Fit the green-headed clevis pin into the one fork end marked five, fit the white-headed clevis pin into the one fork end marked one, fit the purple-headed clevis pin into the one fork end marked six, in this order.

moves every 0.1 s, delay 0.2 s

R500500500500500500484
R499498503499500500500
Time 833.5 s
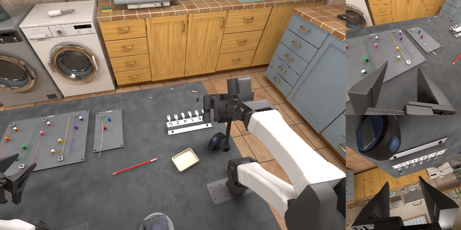C549 R539632364474563573404493472075 L380634321530552580591509460075

R497496508497500499470
R495492515495501498500
R493489522494501497484
R491492528492501497500
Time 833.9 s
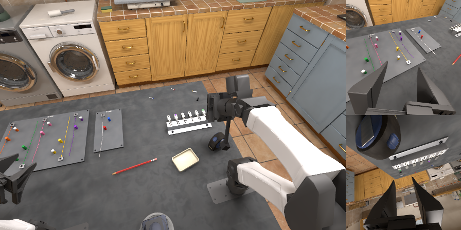C549 R538632366474566571404493472043 L380634321530552580591509460075

R490498531489501496484
R489506531487502495500
R488512530486502493500
R490519526486502493500
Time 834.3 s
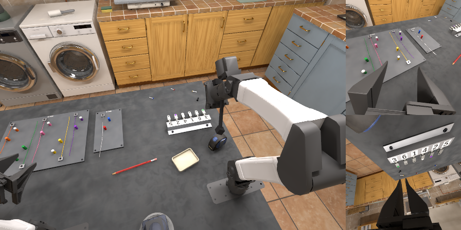C549 R535630377478574563404494474011 L380634321530552580591509460075

R493522521487502493500
R496522515489502495500
R496518511492502496500
R497512506494501497500
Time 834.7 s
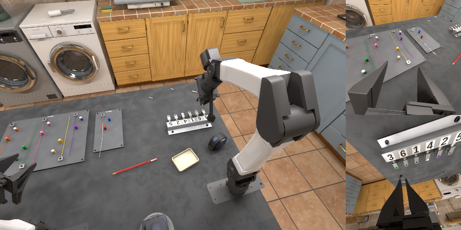C549 R532637388487585551403498477011 L380634321530552580591509460075

hold
hold
R500501501
R502503502498499499500
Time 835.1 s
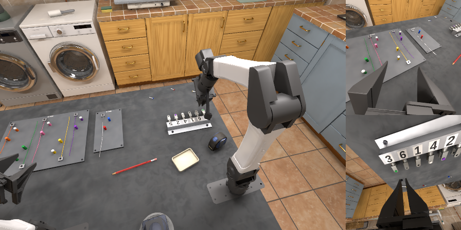C549 R531641390489588545403500478011 L380634321530552580591509460075

R504505504496497499500
R505509505494494498500
R506512505493494498500
R504512503493494498500
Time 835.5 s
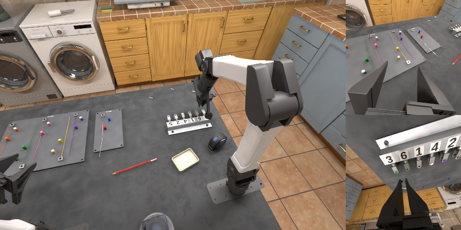C549 R532642390489590543403500476011 L380634321530552580591509460075

R503510502494495499500
R505508503496498499500
R507508503498501498500
R506507503
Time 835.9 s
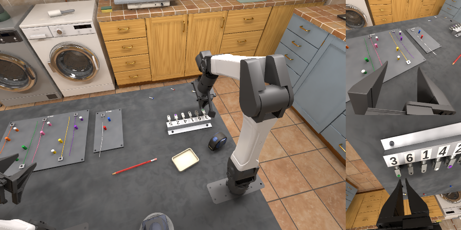C549 R533647391488593534405499468011 L380634321530552580591509460075

R505506503500501498500
hold
hold
hold
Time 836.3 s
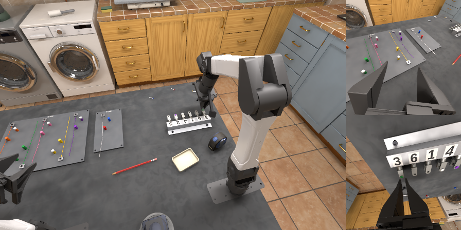C549 R535649392490594534405501470011 L380634321530552580591509460075

R502505501
R502507502499500498500
R502508502
R502507501499500498500
R501508500498500499500
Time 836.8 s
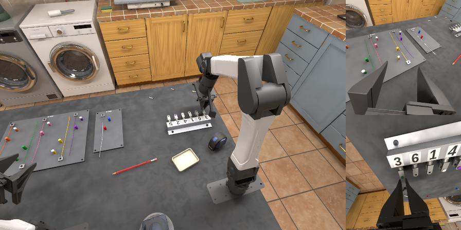C549 R536650392492594533405502470011 L380634321530552580591509460075

R501511499497500499500
hold
R501509500498500499497
hold
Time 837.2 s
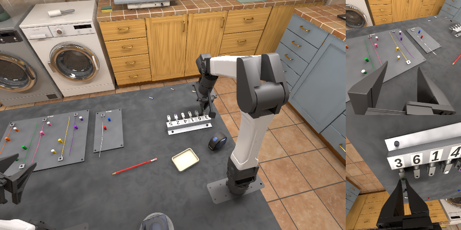C549 R536651392492594532405502470011 L380634321530552580591509460075

hold
R501509499498500499497
hold
hold
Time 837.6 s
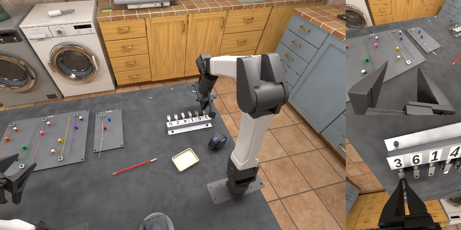C549 R535651392492594532405502470007 L380634321530552580591509460075

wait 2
R501499500500500499500
R500489501501500500500
R501482501
R500478501
R500474500502500500500
R499472500
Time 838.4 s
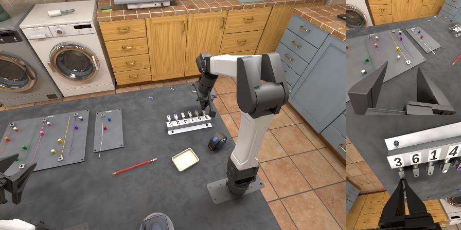C549 R536649392492595532405502470007 L380634321530552580591509460075

R490479498502497500500
R478488495501493500500
R463494492501488499500
R454494492502486499500
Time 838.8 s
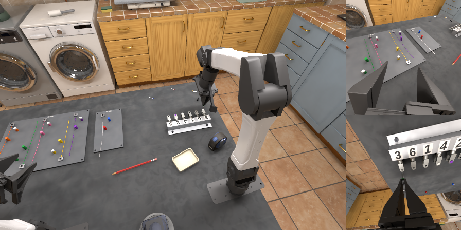C549 R534642392491594533405502469007 L380634321530552580591509460075

R450497492502484499500
R451501491500484498500
R452504490500485498500
R456504491500486498500
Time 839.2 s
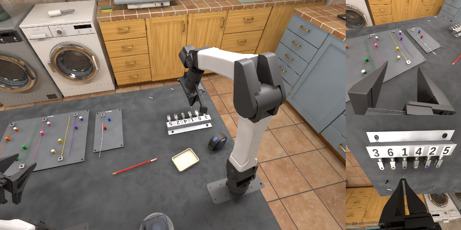C549 R517640389486593533412503452007 L380634321530552580591509460075

R463503492500488498500
R471502494500490499500
R480504494500493499500
R487506494499495500500
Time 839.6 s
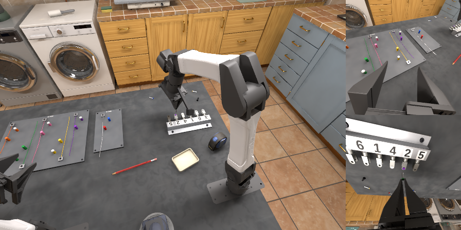C549 R500641385482594529423505437007 L380634321530552580591509460075

R492507496499497501500
R494507498499498501500
hold
hold
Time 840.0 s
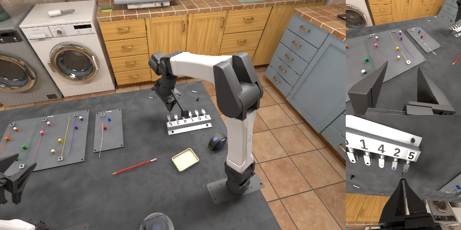C549 R495642383480594528427504432007 L380634321530552580591509460075

hold
R497506498498499501500
R495508497497499502500
R495510497496499501500
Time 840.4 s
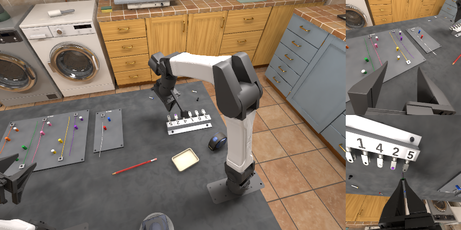C549 R494643384479594528427504432007 L380634321530552580591509460075

R497511498
R498511498497499499500
R499510499497500499500
R499509499498500499500
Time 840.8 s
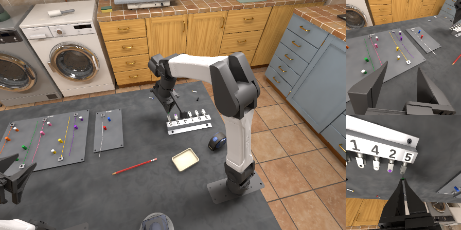C549 R493645383477594524428500431007 L380634321530552580591509460075

hold
hold
R500507499
R501510498500500499500
R501513497
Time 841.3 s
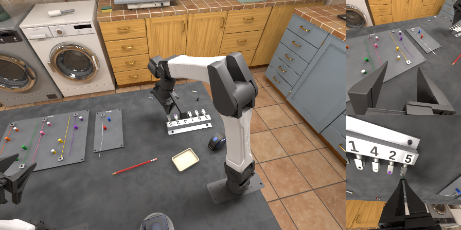C549 R493647383478595523428500431007 L380634321530552580591509460075

R503515498
R503515497
R503514495498500498500
R504511496498500498500
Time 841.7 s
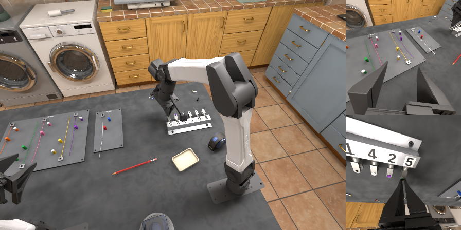C549 R493650383478594524428501431007 L380634321530552580591509460075

hold
hold
R502506498499500499500
R500502499500500500509
R499501499
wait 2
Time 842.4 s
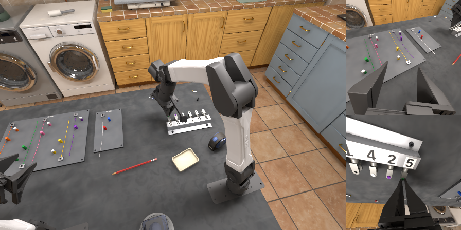C549 R492650383477594525428501431016 L380634321530552580591509460075

R500500500
R500493500
R502486501500500500495
R508484503501502501500
R515485505502505502500
R524488507502507503500
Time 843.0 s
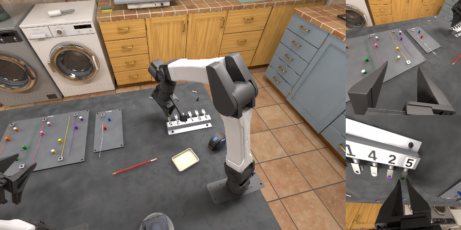C549 R493649383478595524428501431014 L380634321530552580591509460075

R530492506502509504500
R530497504501508503500
R524499502501506502500
R516502503501505501500
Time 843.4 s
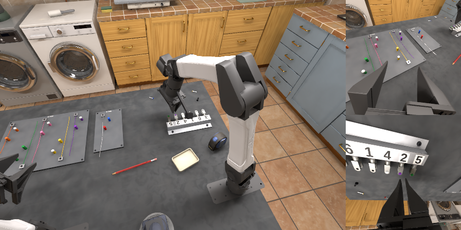C549 R502646385478594527422500437011 L380634321530552580591509460075

R510504504502503500500
R506505504502502500500
R505504503502502500500
hold
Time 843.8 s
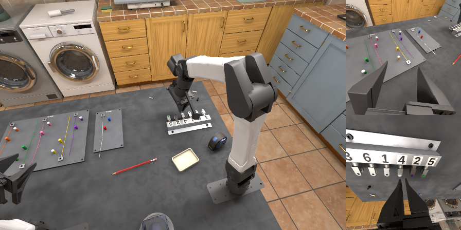C549 R508646386479593529418500443011 L380634321530552580591509460075

hold
hold
R501503503501501499500
R501506503500501498500
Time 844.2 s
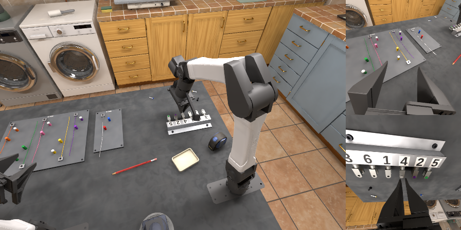C549 R510648386480593530417501444011 L380634321530552580591509460075

R502508502
R502509501498500498500
R501511500498500498500
R502512499497500497500
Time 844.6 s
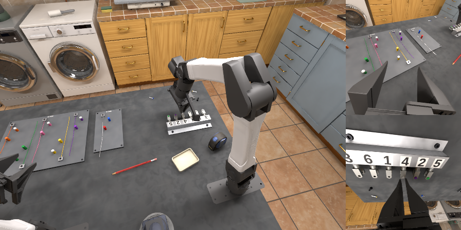C549 R510649387481593531417502444011 L380634321530552580591509460075

R502509500
R502509500498501498497
hold
hold
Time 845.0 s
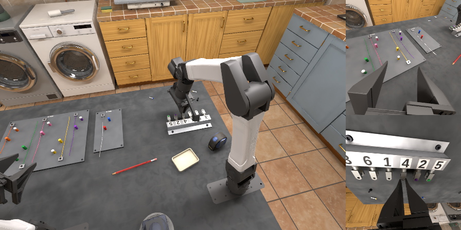C549 R510651387482594529418502444011 L380634321530552580591509460075

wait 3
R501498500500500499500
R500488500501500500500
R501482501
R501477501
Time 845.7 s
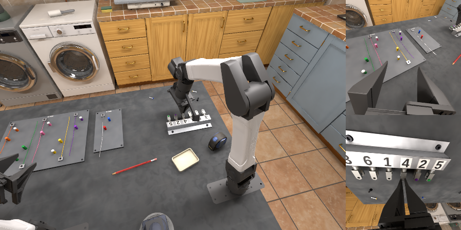C549 R510651387482594529417502444008 L380634321530552580591509460075

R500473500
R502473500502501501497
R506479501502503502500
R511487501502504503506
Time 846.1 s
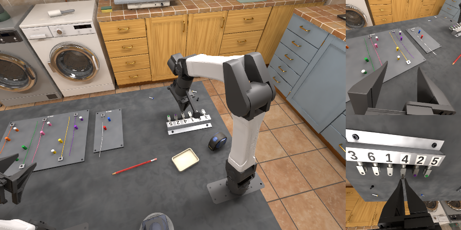C549 R510645386483594528417502444008 L380634321530552580591509460075

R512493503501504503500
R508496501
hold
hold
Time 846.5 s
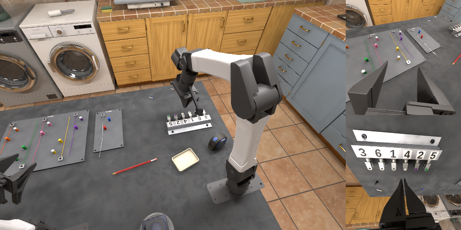C549 R513640387481593531415500447005 L380634321530552580591509460075

R500500500500500500500
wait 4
R498505500501499499506
R496511501501499498500
R496517501501499497500
R496520499500499496500
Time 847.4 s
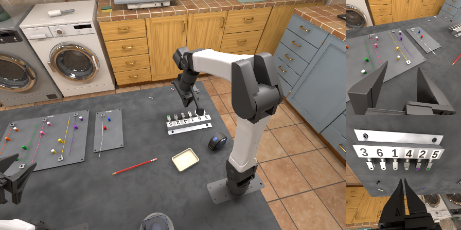C549 R513640387481593531415501447007 L380634321530552580591509460075

R495518496499498498500
R494515495
R495512496499498500500
R496511497498499501500
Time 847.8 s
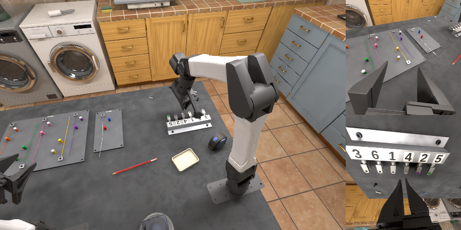C549 R511646387483593532416504445011 L380634321530552580591509460075

hold
R498506497499499500500
hold
hold
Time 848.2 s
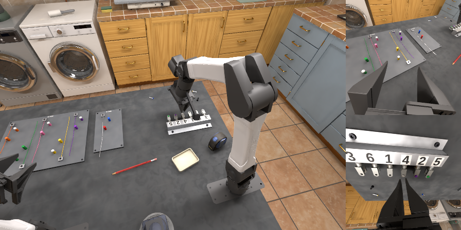C549 R510648387482593531417503444011 L380634321530552580591509460075

R499505500499500500500
R499506501499500501500
R499508500498500500500
R499509499
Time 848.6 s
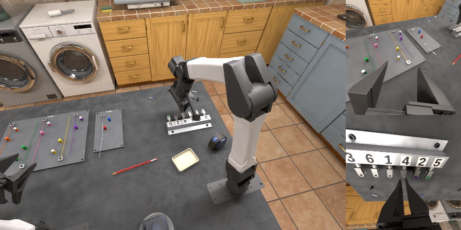C549 R510648387482593531417503444011 L380634321530552580591509460075

R501512499497500499500
R501512499496500499500
R500510498
hold
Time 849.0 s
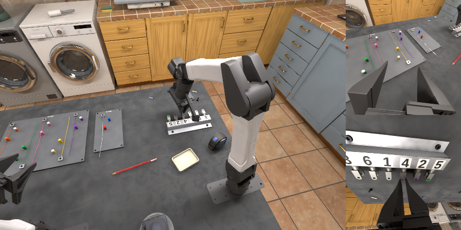C549 R510651387482594529417502444011 L380634321530552580591509460075

R501509499498500499497
hold
hold
R500510498497500499497
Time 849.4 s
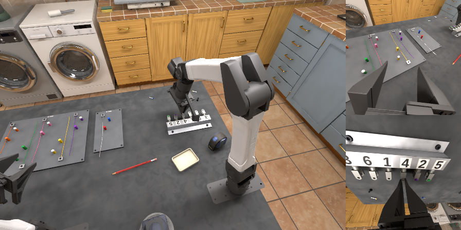C549 R510651387482594529417502444008 L380634321530552580591509460075

hold
R501509499
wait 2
R499498499499500500500
R499488500501500501500
R499482500
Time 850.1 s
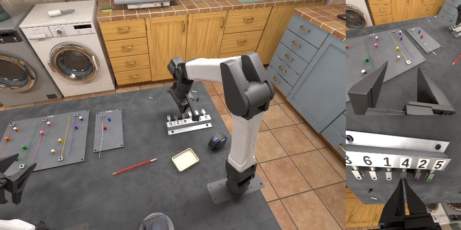C549 R510651387482594529417502444007 L380634321530552580591509460075

R499478500
R500473500
R501471499
R506477500502502502500
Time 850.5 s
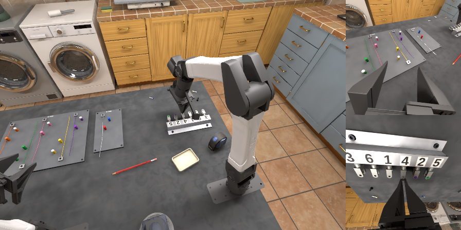C549 R510648387483594529417502444007 L380634321530552580591509460075

R512486502501504503500
R516493503500505503500
R518498501500505503500
R515502500500504501500
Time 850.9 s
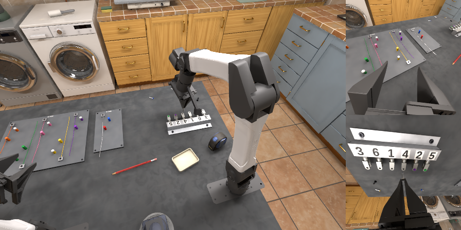C549 R512640387481593531416501446007 L380634321530552580591509460075

R511504501501503500500
R507504503501502499500
R506504502501502499500
R504503501
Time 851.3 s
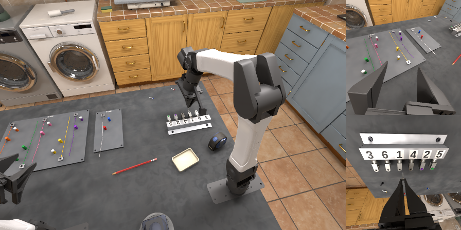C549 R517641388482593531413499451007 L380634321530552580591509460075

R502503500501501500500
R502501500
hold
R501499501
